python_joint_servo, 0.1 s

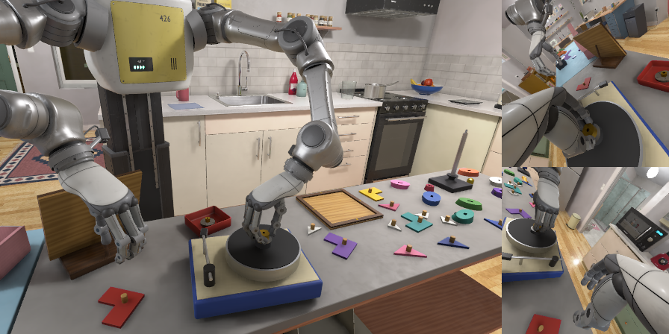R joints 42 73 -56 107 -123 44 -148, 580 -300 182, 0 0 -100, 94 34 0, 49, tips 13 18 134, 25 83 135, 7 83 135, -11 84 131. L joints 85 23 -128 58 1 44 65, 652 -18 123, 1 -1 -100, 33 95 0, 19, tips 15 -31 134, 25 -66 135, 6 -65 135, -11 -61 131. Torso joints 846. Camera 1049 -419 504, -69 62 -37, 66 75 3
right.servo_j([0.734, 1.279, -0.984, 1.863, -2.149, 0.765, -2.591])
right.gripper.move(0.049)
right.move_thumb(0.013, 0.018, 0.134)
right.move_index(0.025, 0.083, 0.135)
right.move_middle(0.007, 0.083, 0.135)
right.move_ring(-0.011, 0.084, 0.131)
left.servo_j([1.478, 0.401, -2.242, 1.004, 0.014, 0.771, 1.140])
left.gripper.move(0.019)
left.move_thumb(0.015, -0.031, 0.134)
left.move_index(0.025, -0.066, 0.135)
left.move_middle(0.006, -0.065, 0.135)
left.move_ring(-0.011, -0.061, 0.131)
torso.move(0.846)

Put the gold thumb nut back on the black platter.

right.servo_j([0.733, 1.278, -0.984, 1.863, -2.150, 0.765, -2.591])
left.servo_j([1.417, 0.314, -2.176, 0.752, -0.156, 1.066, 1.048])
left.gripper.move(0.003)
left.move_thumb(0.017, -0.048, 0.130)
left.move_index(0.023, -0.054, 0.130)
left.move_middle(0.006, -0.062, 0.134)
